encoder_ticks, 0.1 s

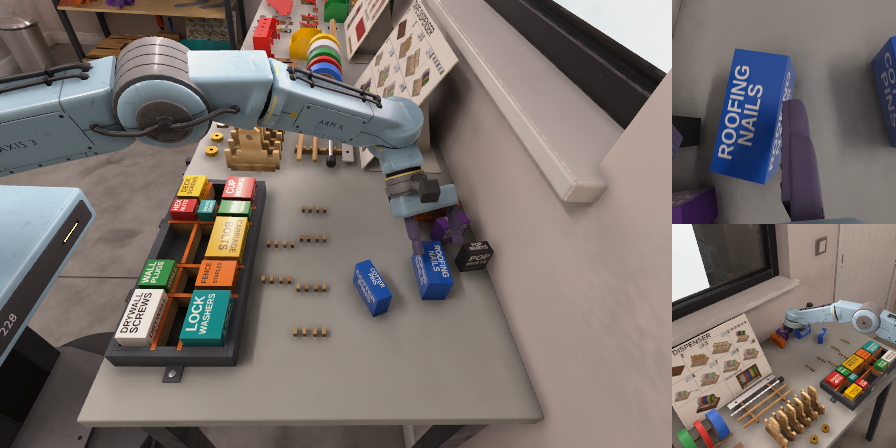R joints -13 74 9 40 -85 87 -100, 798 59 85, 26 -68 -68, -93 -37 1, 65. Torso joints 517. Base. Camera 631 -298 510, 5 69 -73, 100 -2 6
1903,2887,2152,2497,1082,3040,909,65,517,0,0,2048

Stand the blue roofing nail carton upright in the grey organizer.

1905,2883,2155,2515,1080,3022,930,65,517,0,0,2048
